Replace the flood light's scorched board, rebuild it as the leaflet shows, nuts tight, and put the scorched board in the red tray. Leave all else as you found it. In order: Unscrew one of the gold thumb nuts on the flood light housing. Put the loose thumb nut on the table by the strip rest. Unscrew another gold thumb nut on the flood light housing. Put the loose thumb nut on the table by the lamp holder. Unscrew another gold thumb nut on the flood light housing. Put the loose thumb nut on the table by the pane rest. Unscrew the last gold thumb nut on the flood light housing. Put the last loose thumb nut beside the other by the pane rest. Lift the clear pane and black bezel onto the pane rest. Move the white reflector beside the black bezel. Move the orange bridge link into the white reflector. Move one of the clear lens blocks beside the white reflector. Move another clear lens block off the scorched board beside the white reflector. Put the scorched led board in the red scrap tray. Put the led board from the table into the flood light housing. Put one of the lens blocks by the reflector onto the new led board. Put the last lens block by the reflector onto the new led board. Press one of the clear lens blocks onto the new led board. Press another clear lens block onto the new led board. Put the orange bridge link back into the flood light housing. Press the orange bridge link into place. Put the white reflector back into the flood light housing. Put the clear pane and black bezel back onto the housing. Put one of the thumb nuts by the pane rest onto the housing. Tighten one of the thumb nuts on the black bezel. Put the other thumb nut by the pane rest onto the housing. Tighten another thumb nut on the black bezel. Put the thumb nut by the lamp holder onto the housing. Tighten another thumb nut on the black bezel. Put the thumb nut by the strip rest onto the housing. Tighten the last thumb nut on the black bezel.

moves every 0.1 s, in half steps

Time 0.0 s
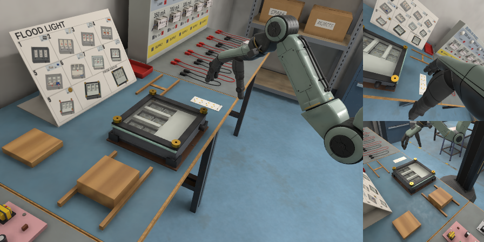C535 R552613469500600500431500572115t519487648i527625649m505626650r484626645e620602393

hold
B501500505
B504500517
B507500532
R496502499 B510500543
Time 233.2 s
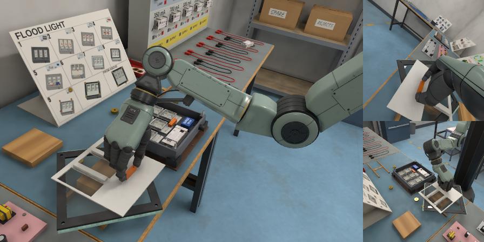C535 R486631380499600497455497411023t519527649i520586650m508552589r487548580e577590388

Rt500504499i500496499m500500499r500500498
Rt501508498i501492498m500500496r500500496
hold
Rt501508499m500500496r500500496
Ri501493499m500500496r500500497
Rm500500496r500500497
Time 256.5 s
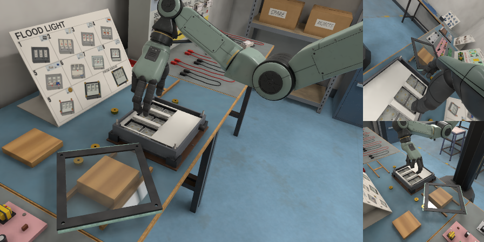C535 R491615436496599514465512407084t520504649i531608650m508607650r487548580e570575414

R440468423533480508500t500511500i500490500m500489500
R447472415533478508500t500511500i500490500m500489500
R454478411531478508500t500510500i500490500m500490500
R461482407529480507500t500509500i500489500m500490500
R468486403529480507500t500509500i500489500m500489500
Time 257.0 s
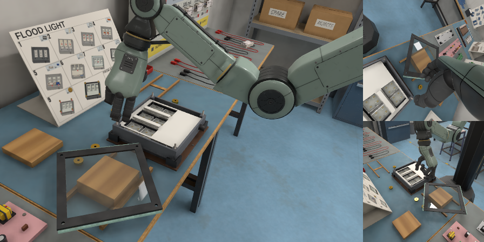C535 R478609415486591539480536409054t520519649i531593650m508591650r487548580e563577396

R476488399528480505500t500509500i500489500m500490500
R483494397528482505500t500510500i500494500m500495500
R491498397526482506500t500503500i500495500m500497500
R500504399526480504500t500504500
R507508399525480502500t500503499i500497499m500497499
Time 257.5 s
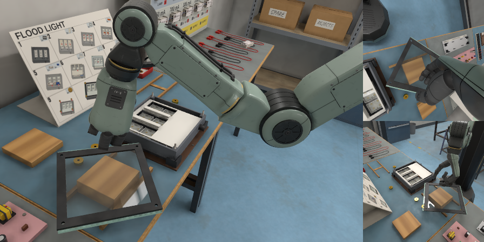C535 R474607385472576559496561421032t520530649i531581650m508581650r487548580e563581376

R515512399525480502500t500510498i499495499m500495499r500501497
R521516399527480501500t500501500i500501500m500501500r500501500
R530522403527480499500m500502501r500500501
R538524407527480499500
R546530414529478499500
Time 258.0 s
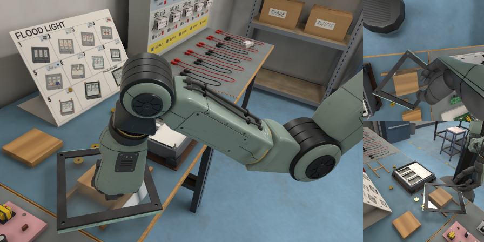C535 R481612359459559570509579439029t520532649i531581650m508581650r487549580e572586358

R551534418531478498500
R557542427530478496500
R560548437527480493500
R552542455523484494500
R538532471517490495500
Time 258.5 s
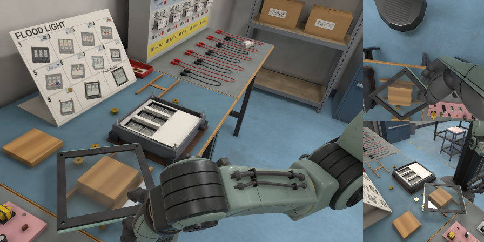C535 R494621343448543574521590463030t520532649i531581650m508581650r487549580e585592349

R519518487509494496500
R505506497501498498500
R501500502
hold
R496502501500502500500
